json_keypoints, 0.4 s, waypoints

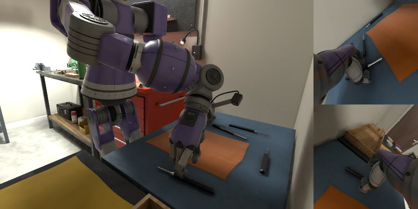R 502 -202 900, 1 0 -100, 10 -99 0, 26, tips 16 19 107, 16 75 108, 6 43 74, -10 40 66. L 361 180 865, 0 0 -100, -100 1 0, 14, tips 17 -27 107, 17 -68 108, 6 -43 74, -10 -40 66. Base. Camera 657 -509 1156, -61 74 -28, 77 64 1
{"right": {"points": [500.9, -202.1, 1020.4, 499.2, -179.7, 900.3, 503.9, -225.0, 900.4], "thumb": [16.2, 18.6, 106.7], "index": [16.3, 75.0, 107.7], "middle": [5.7, 43.3, 74.0], "ring": [-10.0, 40.2, 66.0]}, "left": {"points": [360.3, 179.5, 984.9, 343.7, 180.1, 864.9, 377.6, 179.8, 865.0], "thumb": [16.8, -26.7, 106.7], "index": [17.3, -67.8, 108.0], "middle": [6.0, -43.3, 74.4], "ring": [-9.9, -40.4, 66.1]}, "base": [0.0, 0.0, 0.000]}

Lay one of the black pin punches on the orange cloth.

{"right": {"points": [501.0, -202.1, 1020.4, 499.2, -179.4, 900.3, 504.0, -225.3, 900.4], "thumb": [15.7, 18.6, 106.5], "index": [16.5, 75.1, 107.9], "middle": [5.7, 43.3, 74.1]}, "left": {"points": [360.8, 179.5, 971.7, 344.6, 180.0, 851.7, 377.9, 179.7, 851.8], "thumb": [16.9, -26.9, 106.1], "index": [17.3, -67.7, 108.1], "middle": [6.0, -43.3, 74.6], "ring": [-9.9, -40.3, 65.5]}, "base": [-0.2, -0.2, 0.000]}
